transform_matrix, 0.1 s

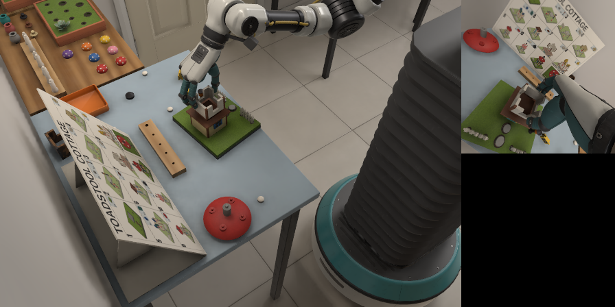R 560 -380 919, 0 0 -100, 98 19 0, 56, tips 15 10 124, 24 81 125, 6 81 125, -10 43 55, -22 42 50. Base. Camera 891 305 1684, -31 -51 -80, -85 53 -2
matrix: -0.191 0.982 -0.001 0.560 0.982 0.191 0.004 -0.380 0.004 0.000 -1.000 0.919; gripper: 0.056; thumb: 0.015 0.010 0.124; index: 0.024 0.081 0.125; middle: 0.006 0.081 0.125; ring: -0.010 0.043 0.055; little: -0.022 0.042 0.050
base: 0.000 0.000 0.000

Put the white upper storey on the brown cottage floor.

matrix: -0.199 0.980 -0.002 0.561 0.980 0.199 0.004 -0.381 0.005 -0.001 -1.000 0.920; gripper: 0.041; thumb: 0.017 0.040 0.119; index: 0.022 0.065 0.123; middle: 0.006 0.065 0.122; ring: -0.010 0.044 0.055
